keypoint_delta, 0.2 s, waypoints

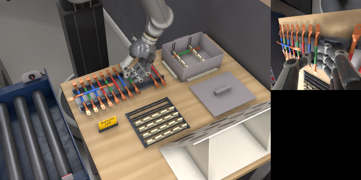R -29 830 810, -42 88 -22, 79 47 40, 4, tips 0 -15 176, 30 12 178, 0 13 178, -30 13 178. Base. Camera 1714, -1 75 66, 100 1 0

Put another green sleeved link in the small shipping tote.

R507478504505502498498498495t500516493i500492496m500492497r500492497 B500500500
